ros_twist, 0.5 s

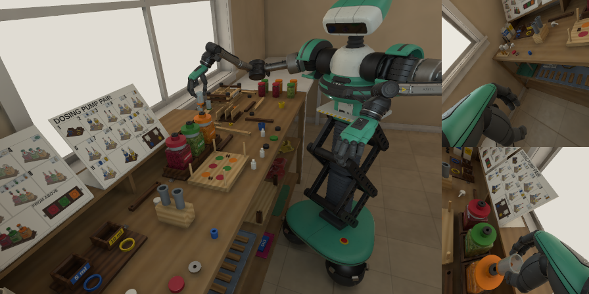R 594 -416 287, 0 -1 -100, 98 -18 0, 28, tips 15 23 124, 24 66 125, 5 66 126, -10 43 56, -22 42 51. L 465 316 206, -1 0 -100, -100 1 1, 38, tips 15 -20 125, 24 -73 125, 7 -73 126, -10 -40 66, -21 -39 60. Base. Camera 1125 722 670, -42 -77 -48, -85 52 -10

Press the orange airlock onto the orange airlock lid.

right_twist: {linear: {x: 0.003, y: 0.005, z: 0.000}, angular: {x: 0.00, y: 0.00, z: 0.02}}
right_gripper: {position: 0.013}
right_thumb: {thumb_x: 0.000, thumb_y: 0.000, thumb_z: 0.000}
right_index: {index_x: 0.000, index_y: 0.000, index_z: 0.000}
right_middle: {middle_x: 0.000, middle_y: 0.000, middle_z: 0.000}
right_ring: {ring_x: 0.000, ring_y: 0.000, ring_z: 0.000}
right_little: {little_x: 0.000, little_y: 0.000, little_z: 0.000}
left_twist: {linear: {x: 0.000, y: 0.000, z: 0.000}, angular: {x: 0.00, y: 0.00, z: 0.00}}
left_gripper: {position: 0.038}
left_thumb: {thumb_x: 0.000, thumb_y: 0.000, thumb_z: 0.000}
left_index: {index_x: 0.000, index_y: 0.000, index_z: 0.000}
left_middle: {middle_x: 0.000, middle_y: 0.000, middle_z: 0.000}
left_ring: {ring_x: 0.000, ring_y: 0.000, ring_z: 0.000}
left_little: {little_x: 0.000, little_y: 0.000, little_z: 0.000}
cmd_vel: {linear: {x: 0.000, y: 0.000}, angular: {z: 0.000}}
